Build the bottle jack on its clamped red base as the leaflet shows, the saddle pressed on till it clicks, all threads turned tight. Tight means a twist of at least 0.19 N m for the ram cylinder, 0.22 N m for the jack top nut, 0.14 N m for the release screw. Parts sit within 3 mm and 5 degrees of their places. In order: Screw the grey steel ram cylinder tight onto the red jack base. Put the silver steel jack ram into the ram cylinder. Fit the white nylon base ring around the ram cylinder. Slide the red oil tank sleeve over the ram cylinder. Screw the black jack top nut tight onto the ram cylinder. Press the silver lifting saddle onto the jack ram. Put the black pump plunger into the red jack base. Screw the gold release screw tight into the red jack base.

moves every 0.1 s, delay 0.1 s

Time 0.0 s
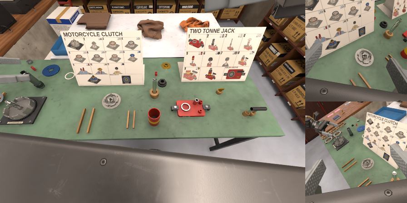C560 R525521311414535537544515588110e634533293 L390573322561553559572495430110e349528216

hold
R500497500 L500497500
R500491500e500491500 L500491500e500491500
R500483500e500483500 L500483500e500482500
R500475499e500476500 L500476500e500477500
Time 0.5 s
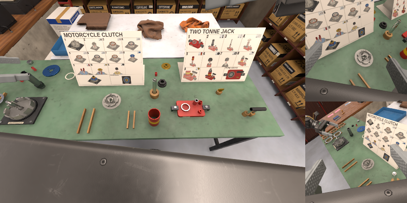C560 R525521311414535537544515588110e634533293 L390573322561553559572495430110e349527215

R500473499e499475500 L500474499e500477499
R500475500e499476500 L500474500e500477499
R500478500e500478500 L500477500e500478500
R500478500e500478500 L500478500e500478500
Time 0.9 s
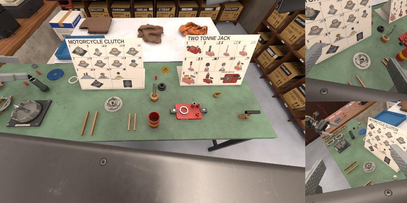C560 R525520311414535537544515588110e634532293 L390571322561553559572495430110e349527215

R500480500e501479500 L500480500e500479500
R500486500e502484500 L500486500e499481501
hold
hold
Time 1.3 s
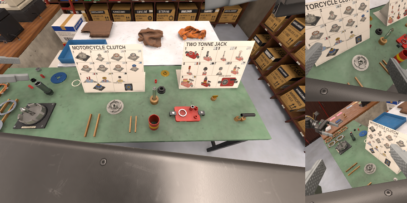C560 R525522311414535537544515588110e634533294 L390574322561553559572495430110e349528216

hold
hold
hold
hold
B500500502
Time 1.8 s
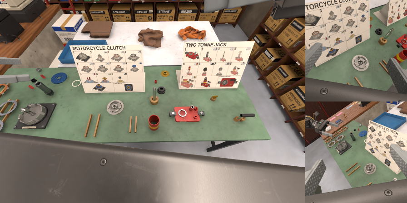C560 R525521311414535537544515588110e634533293 L390573322561553559572495430110e349528216

B500500507
L500499500 B500500514
B500500520
B500500526
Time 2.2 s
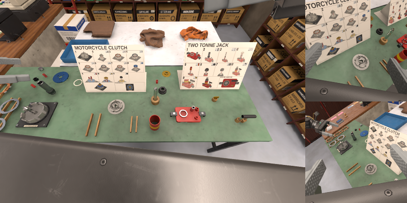C560 R525521311414534537544515588110e633533294 L390573322561553559572495430110e349528214

L499500499 B500500532
B500500538
B500500543
B500500550
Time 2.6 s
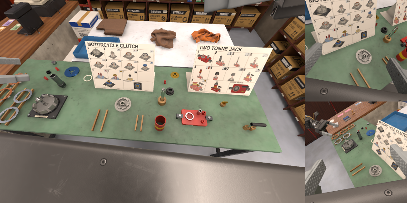C560 R525521311414535537544515588110e633533296 L390573322561553559572495430110e349528213

B500500554
L499500499 B500500559
B500500564
R499499500 B500500567
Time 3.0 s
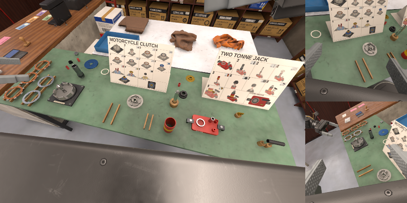C560 R525521311414535537544515588110e632533297 L389573322561553559572495430110e349528211

B500500570
B500500573
B500500576
B500500581
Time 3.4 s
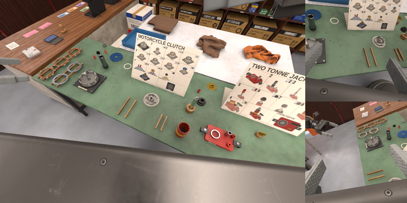C560 R525521312414535537544515588110e632533298 L389573322561553559572495430110e349528210

R500500499 B500500583
B500500583
L500500499 B500500582
B500500584
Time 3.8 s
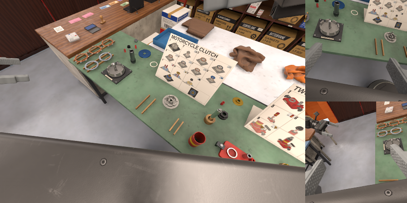C560 R525521311414535537544515588110e632533298 L389573322561553559572495430110e349528210

B500500584
B500500583
B500500582
B500500581
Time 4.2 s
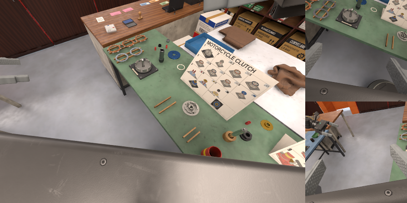C560 R525521311414535537544515588110e632533298 L389573322561553559572495430110e349528210

B500500580
B500500578
B500500575
B500500571
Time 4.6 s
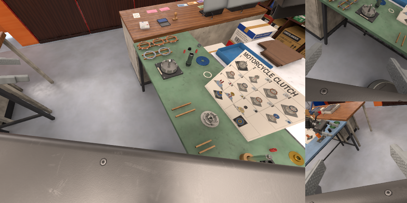C560 R525521311414535537544515588110e632533297 L389573322561553559572495430110e349528211

B500500567
B500500563
B500500559
B500500553
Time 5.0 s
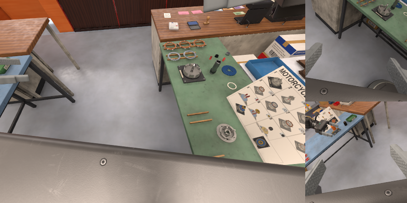C560 R525521311414535537544515588110e633533296 L389573322561553559572495430110e349528212

B500500549
R501500500 L501500501 B500500544
B500500538
B500500531
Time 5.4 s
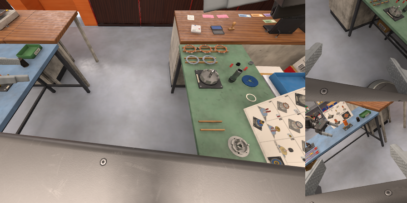C560 R525521311414535537544515588110e633533295 L390573322561553559572495430110e349528213

L501499500 B500500526
B500500519
B500500514
R502500499 L501500501 B500500507
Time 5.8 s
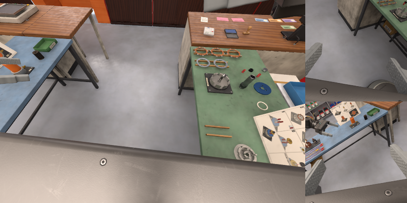C560 R525521311414535537544515588110e634533294 L390573322561553559572495430110e349528215

B503500502
R501500500 B510500500
B521500499
B532500499
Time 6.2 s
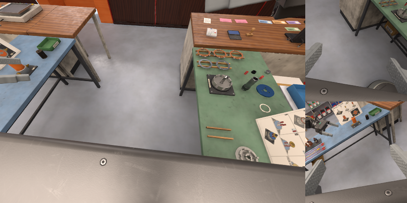C559 R525521311414534537544515589110e635533296 L390573323561553559572495430110e349528219

B541500499
B549500500
B556500500
B562500500
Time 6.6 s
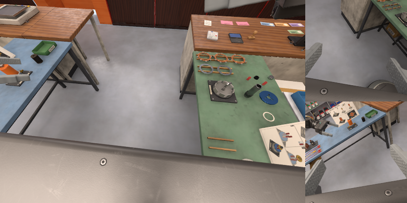C560 R525521311414535537544515588110e635533297 L390573323561553559572495430110e349528219

B564500500
B565500500
B564500500
B562500500
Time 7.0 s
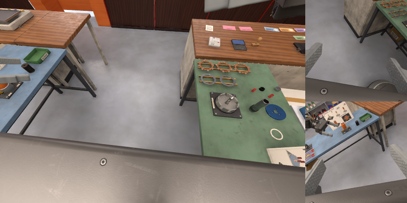C560 R525521311414535537544515588110e635533297 L390573322561553559572495430110e349528219

B556500500
B551500500
B542500500
B532500500
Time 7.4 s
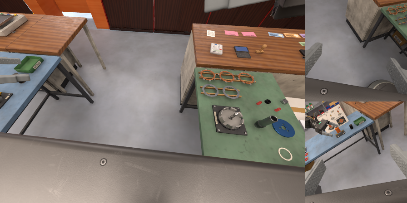C560 R525522311414535537544516588110e634533295 L390573322561553559572494430110e349528217

B521500500
B510500500
B502500495
B500500484
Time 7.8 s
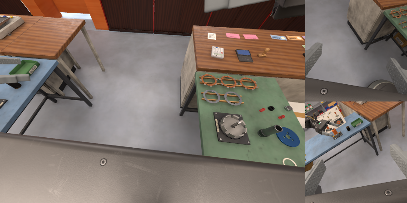C560 R525522311414535537544516588110e635533292 L390573322561553559572494430110e349528215

B500500469
L502500502 B500500455
R503501502 L503500503 B500500443
B500500435
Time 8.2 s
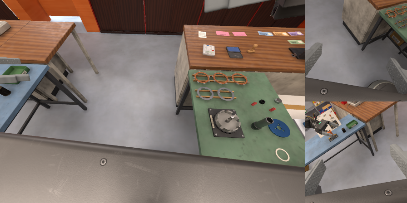C560 R525521311414535537544515588110e636533290 L390573322561553559572495430110e349528219

B500500430
L501500499 B500500429
B500500430
B500500434
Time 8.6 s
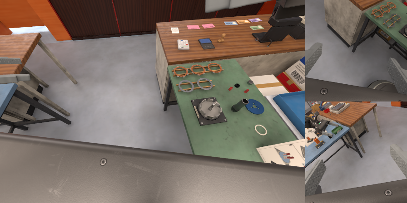C560 R525521311414534537544515588110e637533290 L390573323561553559572495430110e348528220

B500500442
B500500451
L499499499 B500500465
B500500480
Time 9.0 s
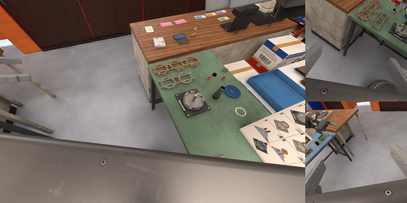C560 R525521311414534537544515588110e635533292 L390573323561553559572495430110e348528217

R498500500 L498500499
L498500499
hold
hold
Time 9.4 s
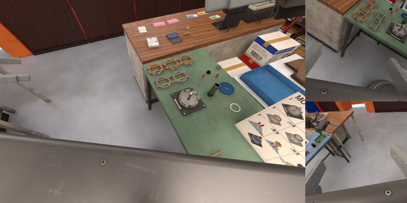C560 R525521311414535537544515588110e635533293 L390573322561553559572495430110e349528216

hold
R508512506498500497460
R516526512495500494460
R525539518492499491460
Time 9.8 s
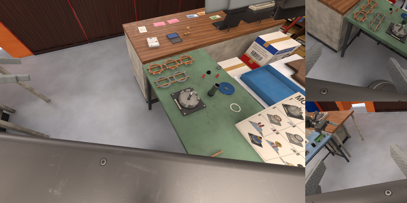C560 R527525313415538536544516588106e636536292 L390573323561553559572495430110e349528216

R530546521491499489465
R532549523491499487500
R532549522491499486500e509507489
R531549522492499486500e510502488
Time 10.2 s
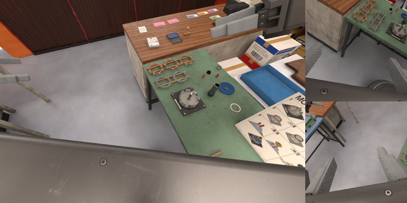C560 R539543322422555529546519587069e640543288 L390573322561553559572495430110e348528216

R531548522493499486500e508494488
R532548522493498486500e505487490
R534548523493498485500e503484494
R534548523494498485500e497486501
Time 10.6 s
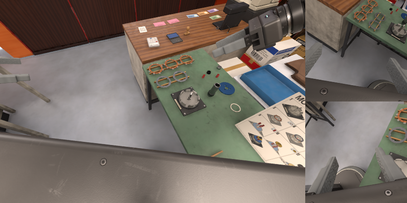C560 R552563331433572520547519586064e643540284 L390573323561553559572495430110e349528216

R533548523494498485500e494485505
R533549523495498484500e490480508
R533548523496498484500e487483512
R534548523496497484500e484485516
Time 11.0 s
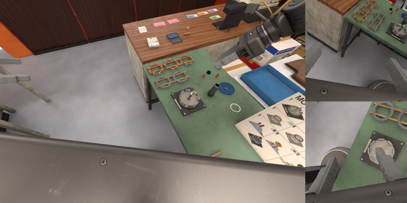C560 R565583340449585512548516586064e640533287 L390573323561553559572495430110e349528216

R534547523496497484500e481490520
R534547524497497483500e477490523
R533547524497496483500e475497526
R533546524498496483500e474504527
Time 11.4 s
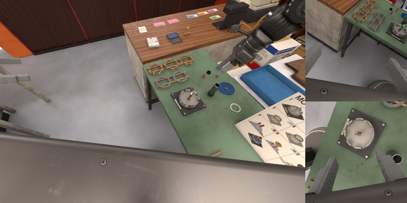C560 R580603350469595505547511588064e631530295 L390573323561553559572495430110e349528216

R532546524498496483500
R532547523499495484500
R529547522499495485500
R521542516500497489500
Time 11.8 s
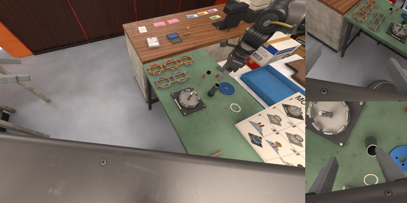C560 R594622359491600500542504591064e621536306 L390573323561553559572495430110e349528216

R511533510501498493500
R504520504501499496500
R500507501
hold
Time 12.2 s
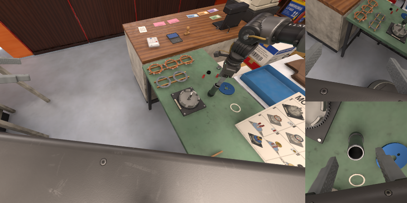C560 R598634363500600500540500592064e617541309 L390573322561553559572495430110e349528215

hold
hold
R503512497
R506525495
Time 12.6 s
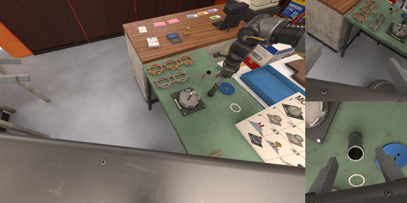C560 R598634363500600500540500592064e617542309 L390573323561553559572495430110e349528216

R505536495500500501500
R503538498
R501533498
R500521500
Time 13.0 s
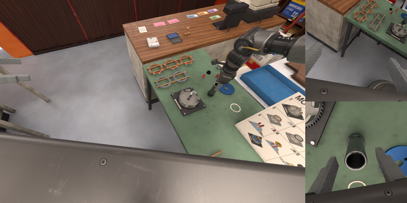C560 R600648361499600500540500592064e617551310 L390573323561553559572495430110e348528216

R499510500
hold
hold
hold
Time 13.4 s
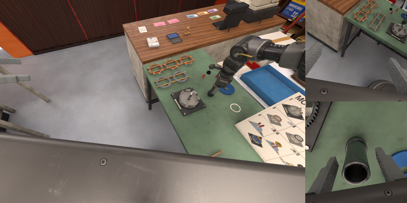C560 R600652361499600500540500592064e617553310 L390573323561553559572495430110e349528216

R500500500500500500460
R500500500500500500460
R500500500500500500460
R500499500500500500460
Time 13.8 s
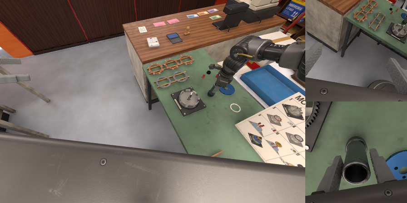C560 R600652361499600500540500592035e617553310 L390573323561553559572495430110e349528216

R500499500500500500465
hold
R500497500
R500484499
R500468498
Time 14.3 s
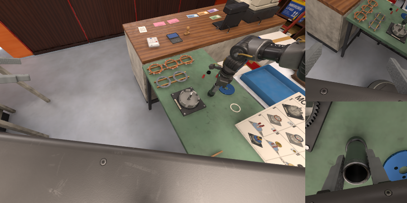C560 R600651361499600500540500592035e617552309 L390573322561553559572495430110e348528215

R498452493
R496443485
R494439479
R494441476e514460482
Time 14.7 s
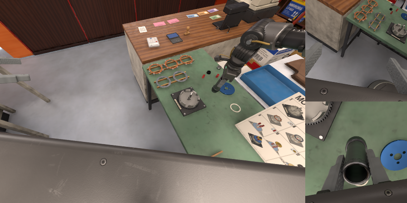C560 R598629356500600501540500592035e623538304 L390573322561553559572495430110e349528215

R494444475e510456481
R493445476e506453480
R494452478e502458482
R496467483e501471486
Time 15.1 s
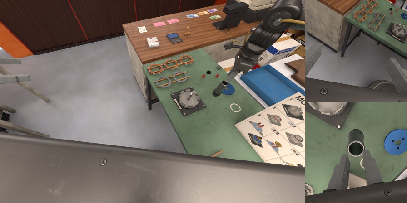C560 R596608347500600501540499592010e627521296 L390573323561553559572495430110e349528216

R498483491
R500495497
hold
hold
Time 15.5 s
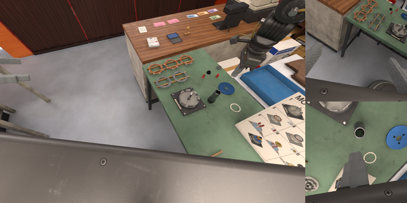C560 R595603344499600500540500592000e627517294 L390573322561553559572495430110e349528215

hold
hold
R500512501500500500540
R501526502500500500540
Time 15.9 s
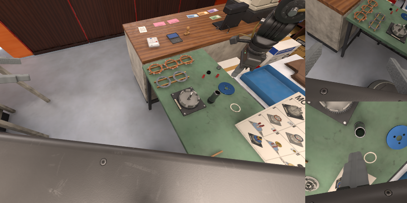C560 R595605345499600500540500592000e627518295 L390573323561553559572495430110e349528216

R502540503500501500540
R502548504500501500540
R502552504500501500540
R502551504500500499532
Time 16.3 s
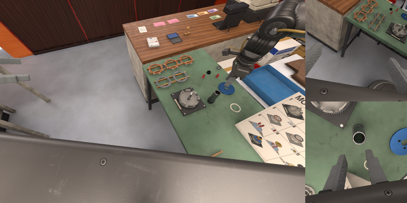C560 R596623346500600500541501591047e627529299 L390573323561553559572495430110e349528216

R501542504
R500531503501500500500
R500516501
hold
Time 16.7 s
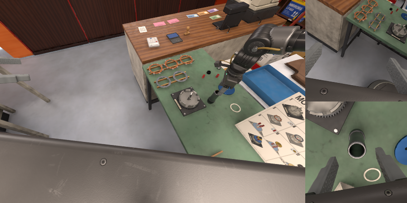C560 R596637347500600500541500591064e626538302 L390573322561553559572495430110e349528215

hold
hold
hold
R500510501
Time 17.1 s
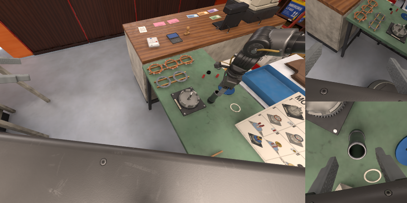C560 R596637347500600500541500591064e626538302 L390573323561553559572495430110e349528216

R500521501
R501530501e494516507
R501532501
R501527501
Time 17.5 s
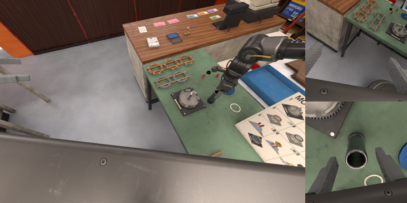C560 R596648348500600500541500591064e624544304 L390573323561553559572495430110e349528216

R500518500
R500508500
hold
hold
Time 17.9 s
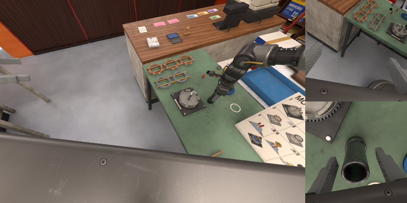C560 R596652348500600500541500591064e623547305 L390573323561553559572495430110e349528216

R500500499500500500460
R500500500500500500460
R500500500500500500460
R500500500500500500460
R500500500500500500464
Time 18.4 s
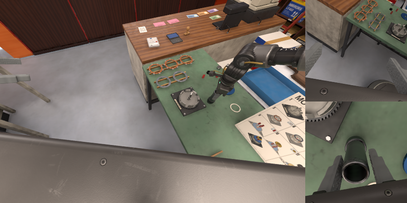C560 R596652348500600500541500591035e624547305 L390573323561553559572495430110e349528216

hold
R500498500
R500485499
R500468498
R498451493
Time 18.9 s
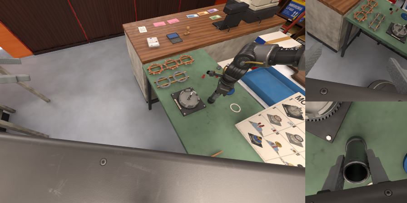C560 R596649347500600500541500591035e625544304 L390573322561553559572495430110e348528215

R496443485
R494440480
R493442477
R493442475e508463479
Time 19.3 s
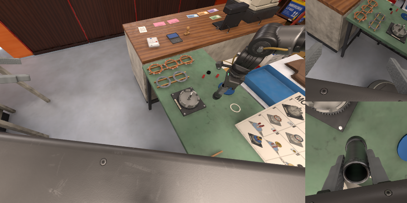C560 R595627341500600501541499591035e630530297 L390573323561553559572495430110e349528216

R494444475e507464478
R494452479e504471482
R495463484e503479486
R497480491e500488493
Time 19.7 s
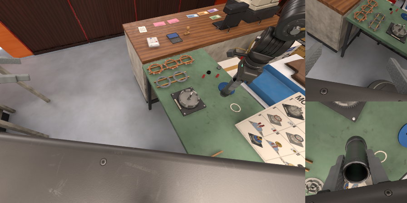C560 R592606332500600500541500591035e632518289 L390573323561553559572495430110e349528216

R499492497
hold
hold
hold
